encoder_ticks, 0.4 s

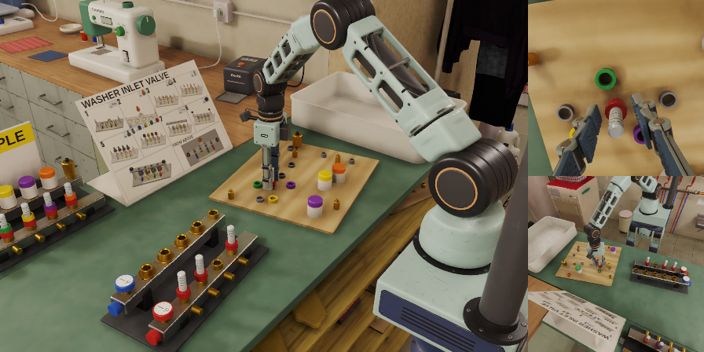R joints 9 51 -12 82 12 48 -44, 583 -165 42, -1 0 -100, 33 -94 -1, 42. Torso joints 438. Base. Camera -152 758 765, 54 -66 -52, -78 -63 -1
2151,2631,1914,2983,2189,2599,1547,42,438,0,0,2048

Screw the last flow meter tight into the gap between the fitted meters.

2151,2631,1914,2983,2188,2599,1547,1,438,0,0,2048
